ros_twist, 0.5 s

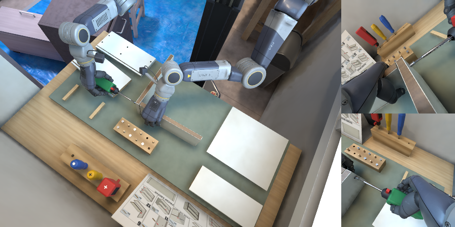R 484 -300 115, -34 36 -87, 91 -12 -41, 37, tips 15 20 125, 21 71 126, 4 72 126, -13 72 122, -28 70 109. L 522 -91 64, 2 1 -100, -99 17 -1, 9, tips 16 -27 124, 21 -52 125, 7 -52 126, -12 -52 122, -28 -51 109. Base. Camera 762 39 840, -35 -7 -93, -38 92 7

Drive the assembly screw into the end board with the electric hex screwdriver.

right_twist: {linear: {x: 0.000, y: 0.002, z: 0.000}, angular: {x: 0.00, y: 0.00, z: 0.00}}
right_gripper: {position: 0.021}
right_thumb: {thumb_x: 0.002, thumb_y: 0.044, thumb_z: -0.034}
right_index: {index_x: -0.001, index_y: -0.028, index_z: -0.012}
right_middle: {middle_x: 0.000, middle_y: -0.020, middle_z: -0.005}
right_ring: {ring_x: 0.001, ring_y: -0.007, ring_z: -0.003}
right_little: {little_x: 0.002, little_y: 0.000, little_z: -0.001}
left_twist: {linear: {x: 0.000, y: 0.000, z: 0.000}, angular: {x: 0.00, y: 0.00, z: 0.00}}
left_gripper: {position: 0.000}
left_thumb: {thumb_x: 0.000, thumb_y: 0.000, thumb_z: 0.000}
left_index: {index_x: 0.000, index_y: 0.000, index_z: 0.000}
left_middle: {middle_x: 0.000, middle_y: 0.000, middle_z: 0.000}
left_ring: {ring_x: 0.000, ring_y: 0.000, ring_z: 0.000}
left_little: {little_x: 0.000, little_y: 0.000, little_z: 0.000}
cmd_vel: {linear: {x: 0.000, y: 0.000}, angular: {z: 0.000}}
